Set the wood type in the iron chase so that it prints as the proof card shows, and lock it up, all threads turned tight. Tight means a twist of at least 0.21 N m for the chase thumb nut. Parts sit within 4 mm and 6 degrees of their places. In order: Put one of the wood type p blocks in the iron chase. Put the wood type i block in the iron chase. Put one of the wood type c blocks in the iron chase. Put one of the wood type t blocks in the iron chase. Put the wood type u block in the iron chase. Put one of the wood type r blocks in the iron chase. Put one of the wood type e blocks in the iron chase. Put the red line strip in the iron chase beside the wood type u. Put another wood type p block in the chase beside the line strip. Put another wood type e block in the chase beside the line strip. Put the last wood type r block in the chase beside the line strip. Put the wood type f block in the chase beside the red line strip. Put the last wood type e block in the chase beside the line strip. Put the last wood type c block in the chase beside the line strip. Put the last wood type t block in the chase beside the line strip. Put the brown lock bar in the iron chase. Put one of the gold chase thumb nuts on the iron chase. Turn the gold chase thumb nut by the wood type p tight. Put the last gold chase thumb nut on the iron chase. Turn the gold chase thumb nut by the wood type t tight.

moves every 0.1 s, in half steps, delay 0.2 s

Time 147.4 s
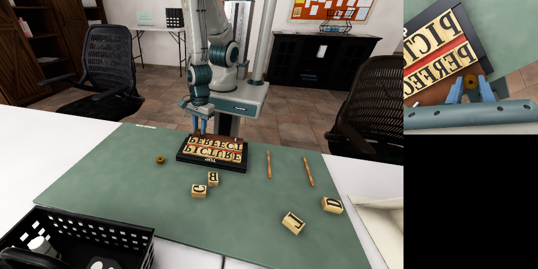C534 R497608404500600499436501577029e493465430

R500502500500628500500
R500502500500628500500
R500502500500628500500
R500502500500628500500
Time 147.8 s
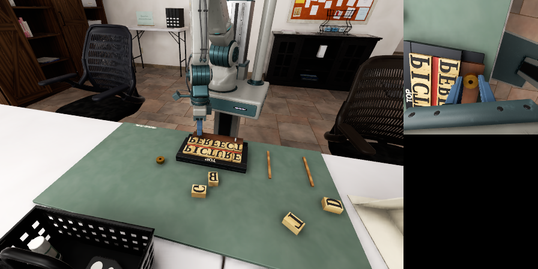C534 R497608404500600500520500598029e499464428

R500502500500628500500
R500502500500628500500
R500502500500628500500
R500504500500628500500e529504485
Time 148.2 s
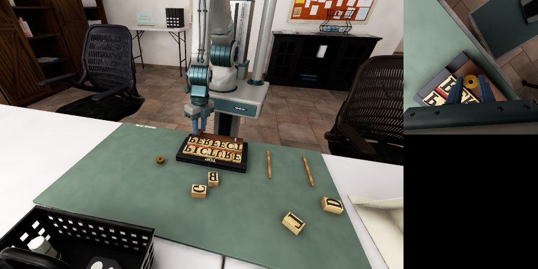C534 R497608404500600500589500545029e505464426

R500504500500628500500
R500504500500628500500
R500504500500628500500
R500504500500628500500
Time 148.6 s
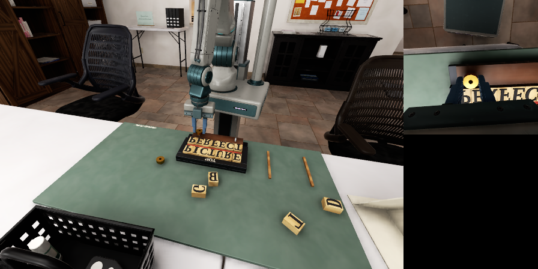C534 R497608404500600500591500458029e510464424

R500504500500628500500
R500502500498628501500
R500502500500628500500
R500502500500628500500e544512479
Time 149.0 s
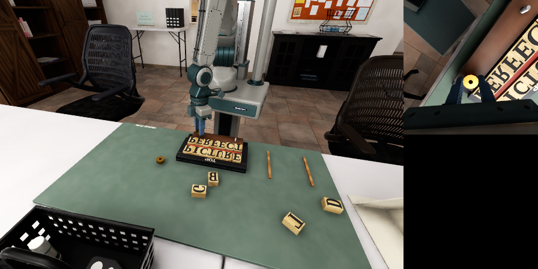C534 R497608404500600500524500403029e516465421

R500502500500628500500
R500502500500628500500
R500502500500628500500
R500502500501628502500
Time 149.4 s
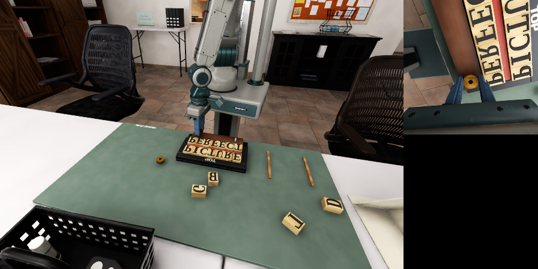C534 R497608404501600500439501421029e525467418

R500502500501628502500
R501504502500628500500
R500504500498620501500
R500502500500578500500
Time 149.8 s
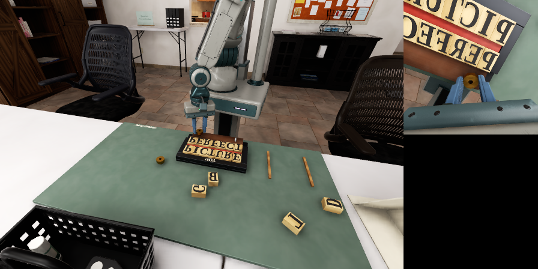C534 R497608404501600500400501499029e534471414

hold
hold
hold
R500504500500500500510
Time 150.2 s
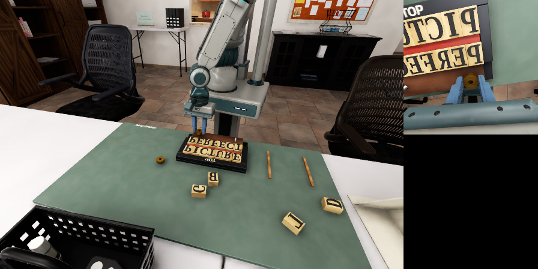C534 R497608404501600500405501532029e537472413

R500504500500500500509
hold
hold
R501498502500474500500
R500498500500426500500
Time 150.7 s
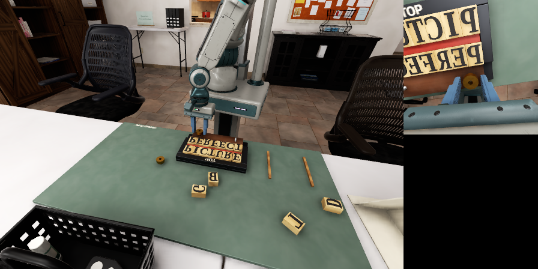C534 R497609404501600500405501532038e537472413

R500498500500388500500e471484515
R500498500500374500500
R500498500500374500500
R498500501500374500500
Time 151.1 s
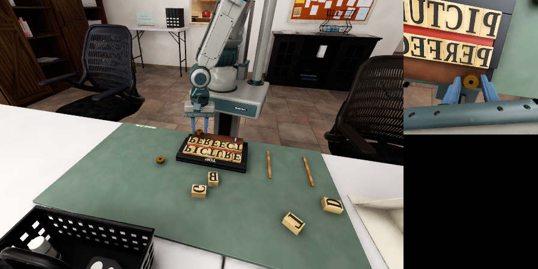C534 R497608404500600500403500477038e532469416

R498500501500374500500
R500500500500374500500
R500498500500374500500
R500500500502374499500
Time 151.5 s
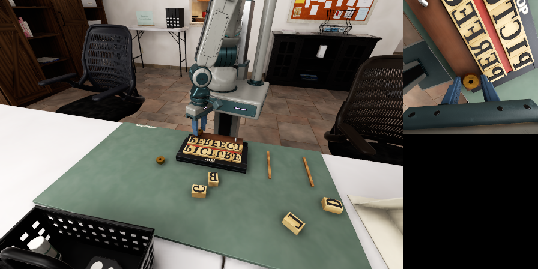C534 R497608404500600500447500415038e524467418

R500500500502374499500
R500500500500374500500
R500500500500374500500
R500500500500376500500
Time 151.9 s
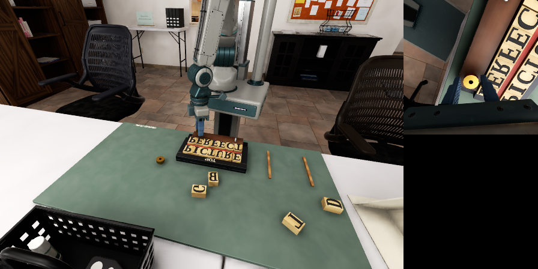C534 R497608404500600500544500410038e514465422

R500500500500376500500
R500500500500374500500
R500500500500374500500
R500500500500376500500
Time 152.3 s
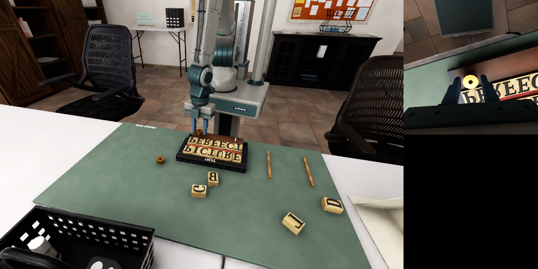C534 R497608404500600500598500478038e508464425

R500500500500376500500
R500500500500374500500
R500500500501374502500
R500500500501376502500e482500505
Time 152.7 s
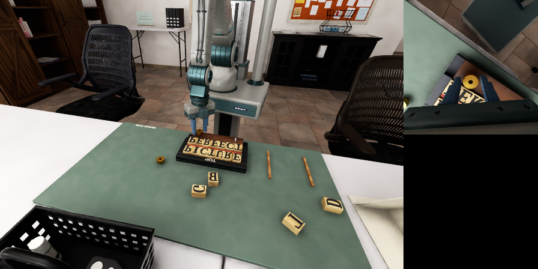C534 R497608404500600499584500554038e504464426

R500500500500376500500
R500500500500374500500
R498500501500374500500e474502511
R500500500500374500500
